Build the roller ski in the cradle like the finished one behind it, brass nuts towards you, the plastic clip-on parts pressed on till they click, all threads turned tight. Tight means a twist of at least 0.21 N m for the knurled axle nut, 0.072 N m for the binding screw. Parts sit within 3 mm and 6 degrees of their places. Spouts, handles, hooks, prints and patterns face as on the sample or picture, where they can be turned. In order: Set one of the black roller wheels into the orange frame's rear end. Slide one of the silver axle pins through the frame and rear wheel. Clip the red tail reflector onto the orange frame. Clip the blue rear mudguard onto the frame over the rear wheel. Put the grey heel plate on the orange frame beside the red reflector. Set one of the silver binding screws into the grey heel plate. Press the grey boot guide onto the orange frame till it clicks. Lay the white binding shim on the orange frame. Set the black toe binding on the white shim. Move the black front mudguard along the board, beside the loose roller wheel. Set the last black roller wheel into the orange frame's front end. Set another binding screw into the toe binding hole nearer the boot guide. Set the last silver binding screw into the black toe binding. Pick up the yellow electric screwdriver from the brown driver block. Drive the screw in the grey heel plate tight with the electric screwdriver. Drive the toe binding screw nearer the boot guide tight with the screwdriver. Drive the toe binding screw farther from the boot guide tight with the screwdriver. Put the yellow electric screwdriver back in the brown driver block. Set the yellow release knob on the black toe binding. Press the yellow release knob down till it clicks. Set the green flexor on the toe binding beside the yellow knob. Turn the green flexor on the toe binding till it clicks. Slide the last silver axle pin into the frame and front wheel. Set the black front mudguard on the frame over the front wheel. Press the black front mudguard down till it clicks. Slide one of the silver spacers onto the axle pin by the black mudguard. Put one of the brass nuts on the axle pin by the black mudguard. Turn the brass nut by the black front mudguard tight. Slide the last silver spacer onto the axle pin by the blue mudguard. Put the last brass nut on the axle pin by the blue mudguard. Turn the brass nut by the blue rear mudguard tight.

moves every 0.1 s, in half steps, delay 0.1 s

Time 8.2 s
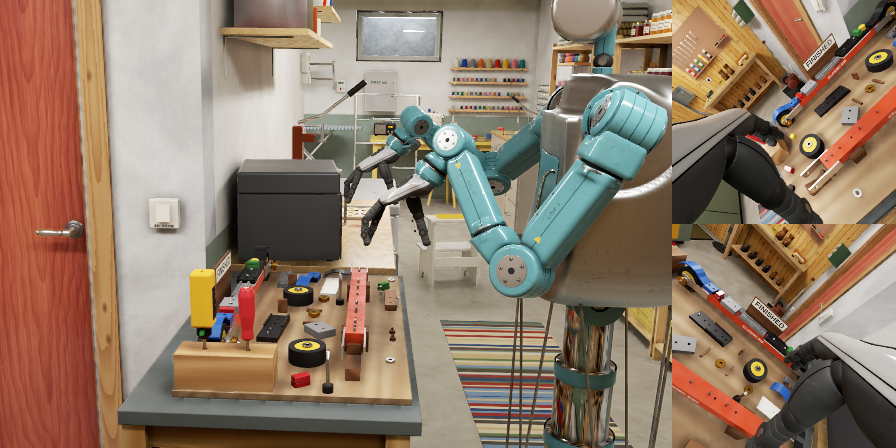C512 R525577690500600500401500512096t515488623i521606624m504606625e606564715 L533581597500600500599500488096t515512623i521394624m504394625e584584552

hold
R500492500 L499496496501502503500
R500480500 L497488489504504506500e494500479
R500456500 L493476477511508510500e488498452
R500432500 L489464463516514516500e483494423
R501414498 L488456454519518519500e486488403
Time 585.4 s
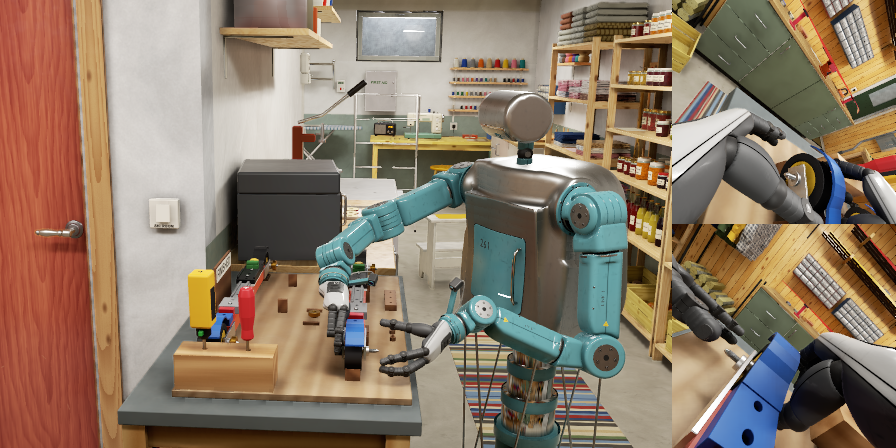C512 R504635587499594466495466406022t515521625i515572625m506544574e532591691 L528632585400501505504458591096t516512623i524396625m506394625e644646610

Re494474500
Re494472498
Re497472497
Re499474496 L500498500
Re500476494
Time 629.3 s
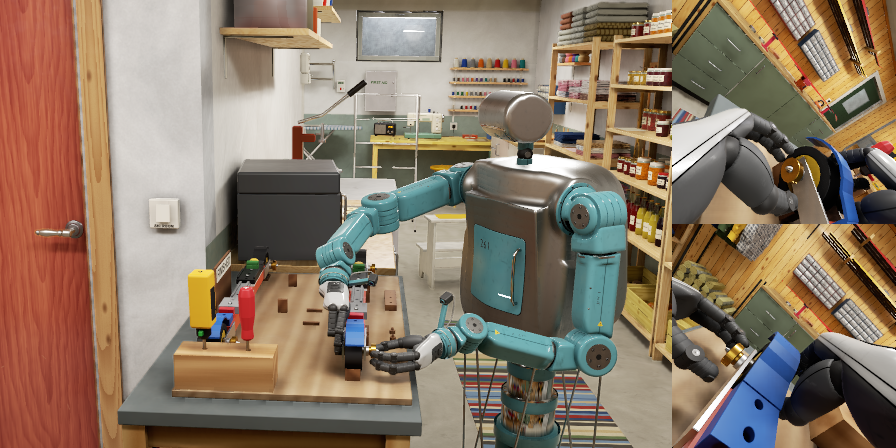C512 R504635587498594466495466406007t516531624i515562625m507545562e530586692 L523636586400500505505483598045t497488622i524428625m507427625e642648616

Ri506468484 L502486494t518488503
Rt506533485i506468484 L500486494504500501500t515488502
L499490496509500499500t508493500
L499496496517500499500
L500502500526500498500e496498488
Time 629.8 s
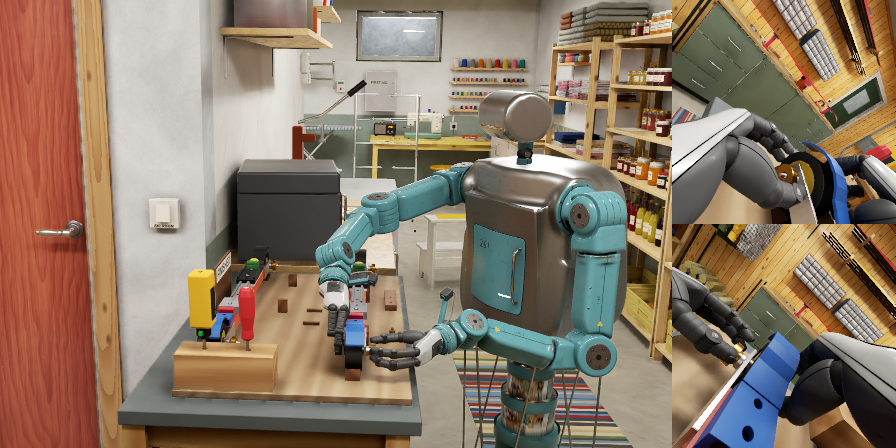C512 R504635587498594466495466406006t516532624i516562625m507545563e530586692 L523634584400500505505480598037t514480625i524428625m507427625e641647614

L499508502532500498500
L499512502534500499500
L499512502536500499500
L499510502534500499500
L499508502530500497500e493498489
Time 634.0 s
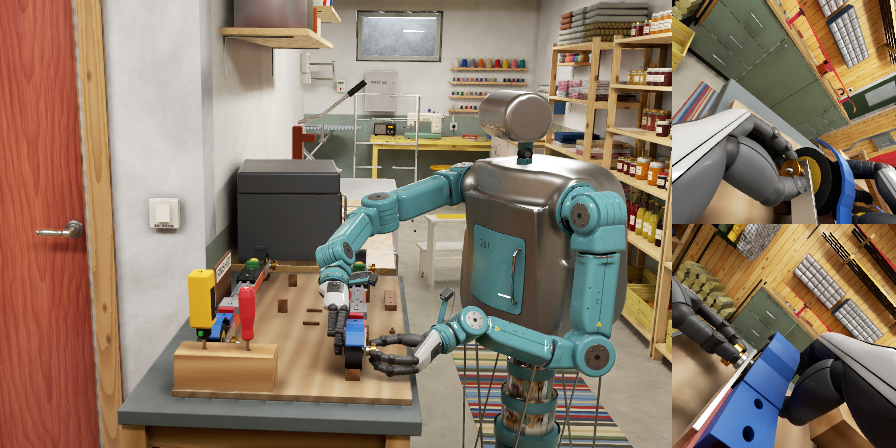C512 R504635587498594466495466406006t516532624i516562625m507545563e530586692 L523637585400500506505464593019t519475624i524442625m506441625e640647614

L501500498463500503500t497469488
L501500498466500501500t495469488
L501498498464500501500t493470488
L501498498463498503500e500502519
L502500501465498503500
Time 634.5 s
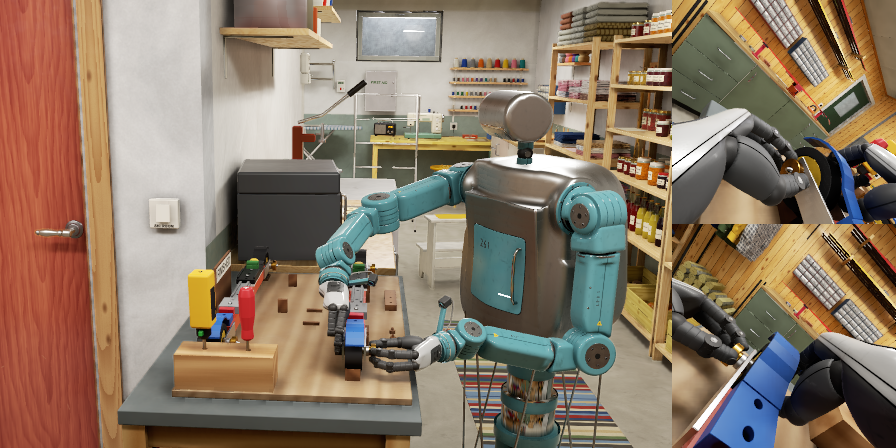C512 R504635587498594465495465406007t516532624i516562625m507545563e530586692 L523636585400500506506495600017t522474624i523441625m504443624e642648618

L502500501472500501500t491470488
L500500500479500499500e502500494
L500500500487500500500t490470488
hold
Lt488470488
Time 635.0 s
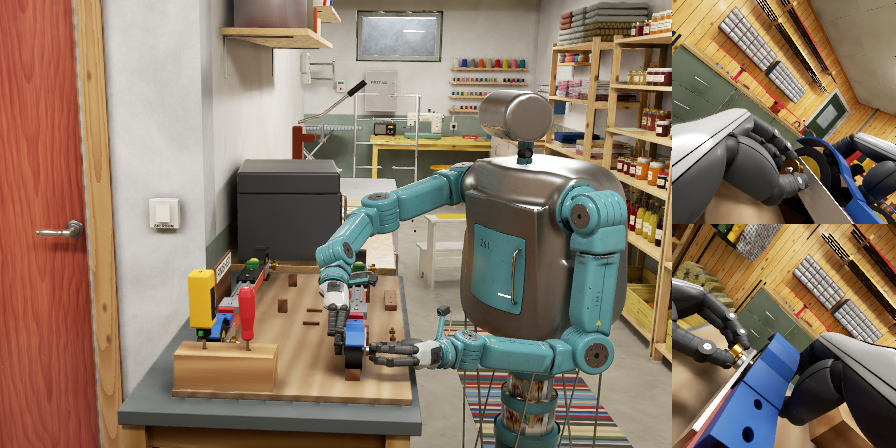C512 R504635587498594465495465406006t516531624i516561624m507545563e530586692 L523636585400500505505517598017t521474624i523441625m504443624e642648619

Rt505534484i506469485 L501502498
hold
Lt488471488
Lt495478493i498512495m501511494
Lt498492498i499504499m501504498
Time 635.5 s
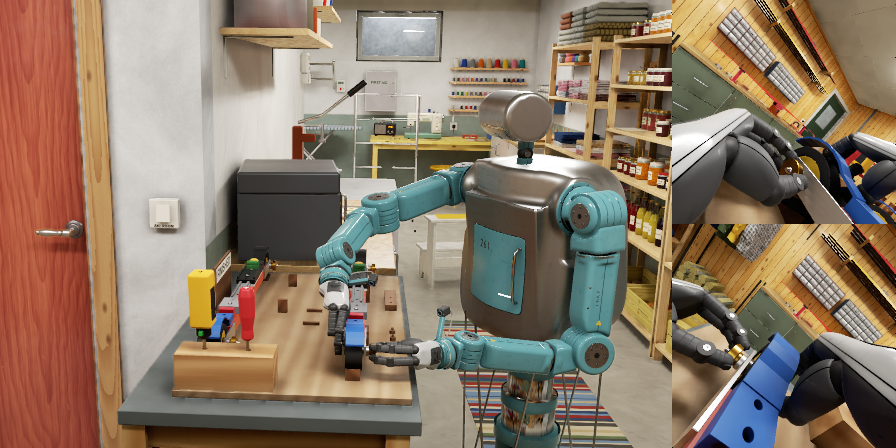C512 R504635587498594465495465406006t516532624i516561624m507545563e530586692 L523636585400500506505517598018t518474624i524442625m504441625e642648619

Lt505500500i500498500m500501499
Lt504500500i500497501m499500500
Lt502501500i500497500m499499500
Lt501501500i500498500m499499500
Lt499504500i500493500m500493500
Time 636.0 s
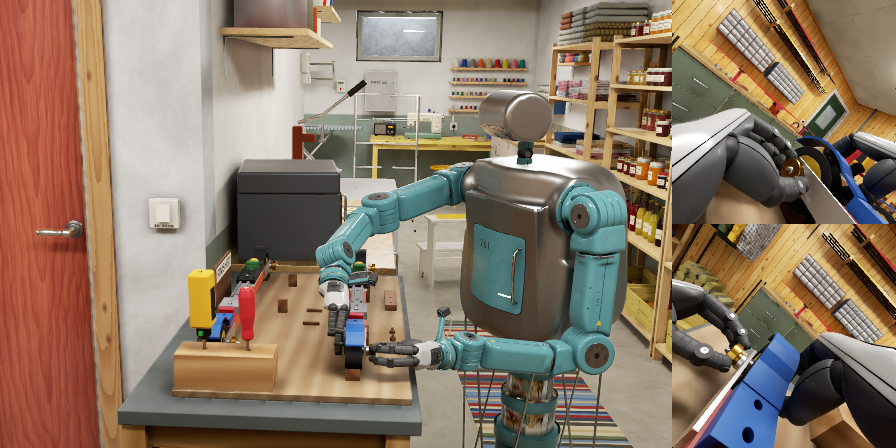C512 R504635587498594466495465406006t516532624i516561624m507545563e530586692 L523636585400500505505518598023t520477624i524439626m504440625e642648619

Lt497507500i500487499m501489500
Lt496505500i500490500m502490500
Lt496501500
Lt498497500i500499500m502497500
L502498501504500499500
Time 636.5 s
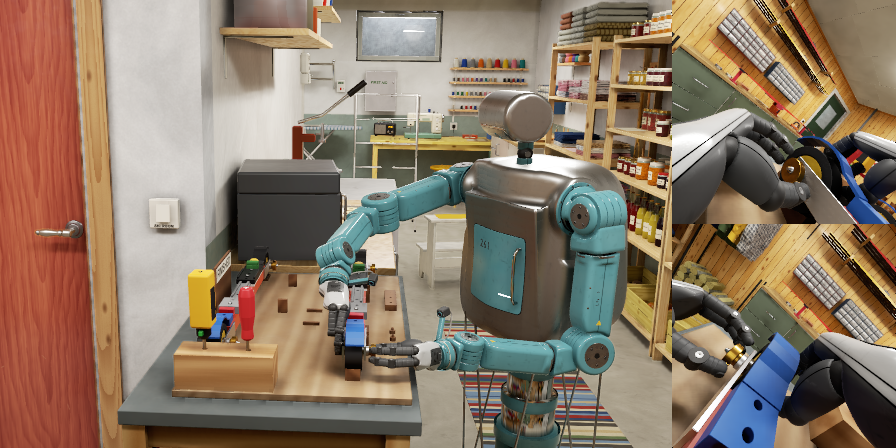C512 R504635587498594466495466406006t516532624i516561624m507545563e530586692 L523636585400500505505517598040t517483624i524427625m505429625e642648619

L502500501513500500500
L500500500523500499500
L500500500532500500500t499499500
L500500500536500499500
L500500500539500498500
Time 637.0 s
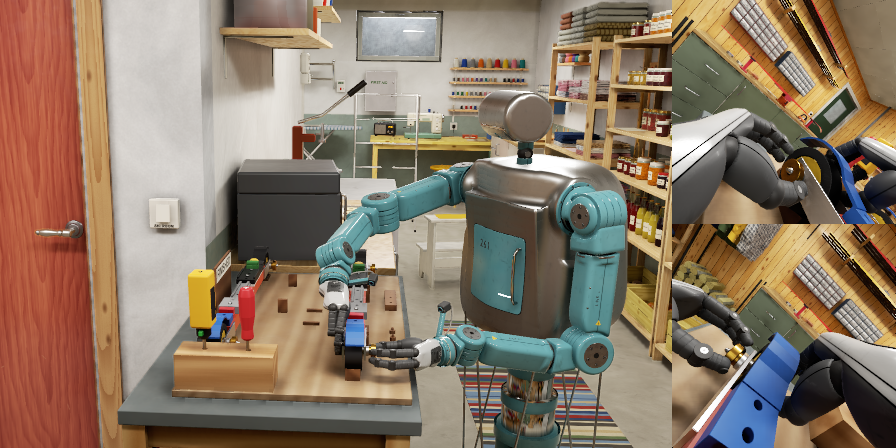C512 R504635587498594466495466406006t516532624i516561624m507545563e530586692 L523636585400500505505502600037t516479624i524428625m506427625e642648620

L500500500539500496500
L501502503539500496500e497498476
L501502503540500499500
L500500500540500499500
L501500498539500498500
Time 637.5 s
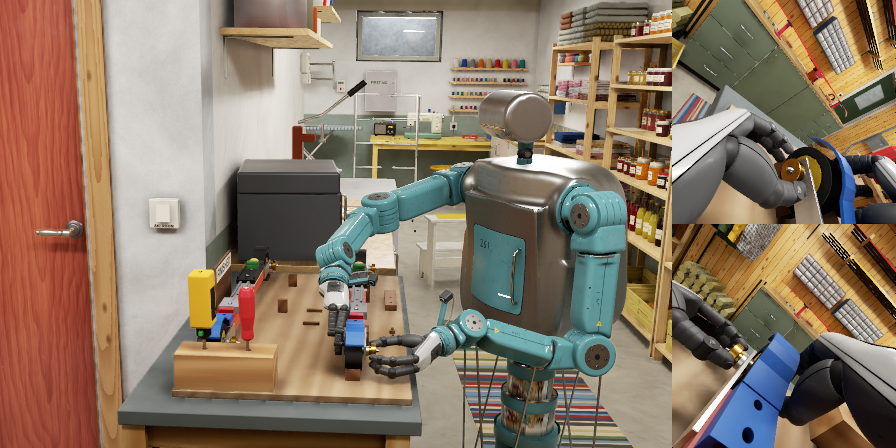C512 R504635587498594466495466406006t516532624i516561624m507545563e530586692 L523637585400500505505467594037t515479624i524428625m506427625e641647615

L501500498535500497500
L500500500526500498500
L500500500517500499500
hold
hold
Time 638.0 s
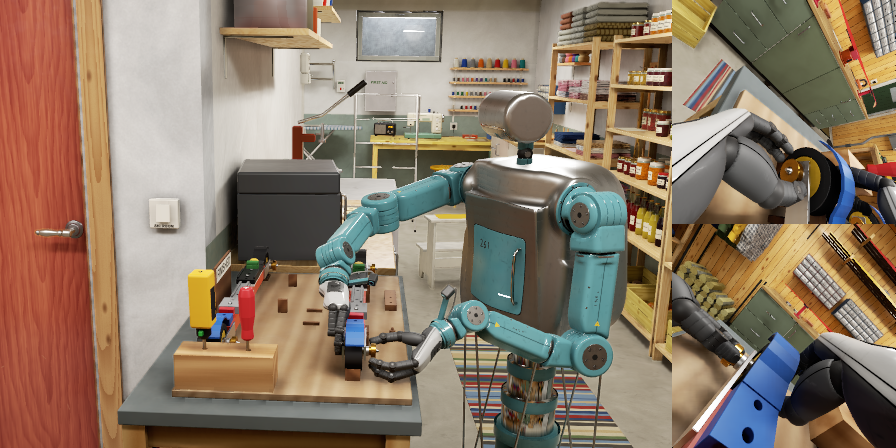C512 R504635587498594466495466406006t516532624i516561625m507545563e530586692 L523637585400500505504442582037t515479624i524428625m506427625e639647614

L500500500500500500500
Lt500495500i500504500m500504500
hold
Lt500501500m500504500
Lt500501500i500504500m500504500
Li500504500m500504500
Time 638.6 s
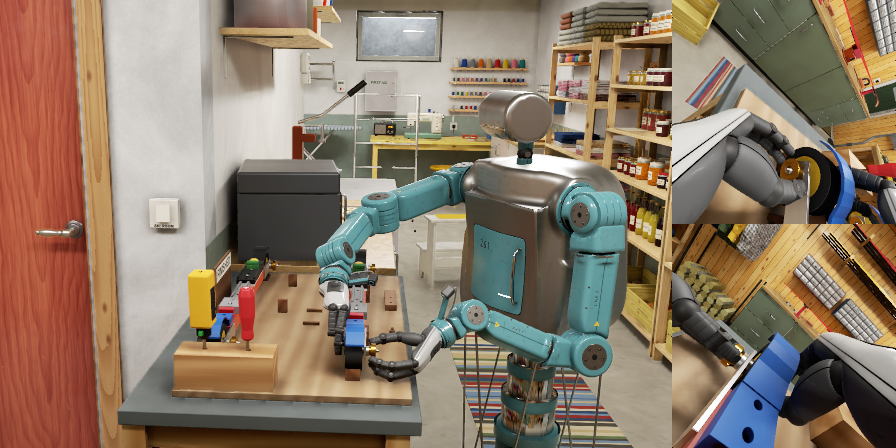C512 R504635587498594466495466406006t516532624i516561625m507545563e530586692 L523637585400500505504442581032t515478624i524431625m506431625e638647614

Lm500504500
Li500504500m500504500
Li500504500m500504500
Li500504500m500504500
Li500504500m500504500
